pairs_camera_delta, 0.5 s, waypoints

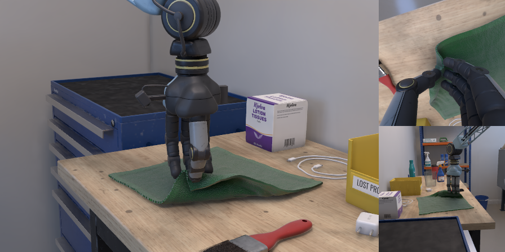R 7 77 935, 1 97 25, -22 -24 95, 3, tips 0 -14 175, 30 11 177, 0 13 179, -30 9 178. Camera 1279, 0 -97 -25

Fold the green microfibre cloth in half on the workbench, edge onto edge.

position x=-20 y=-26 z=+83 rotation rx=+0.1 ry=-2.1 rz=+0.6 grip=-3 thumb thumb_x=+0 thumb_y=+0 thumb_z=+0 index index_x=+0 index_y=+1 index_z=+0 middle middle_x=+0 middle_y=-2 middle_z=-1 ring ring_x=+0 ring_y=+0 ring_z=+0
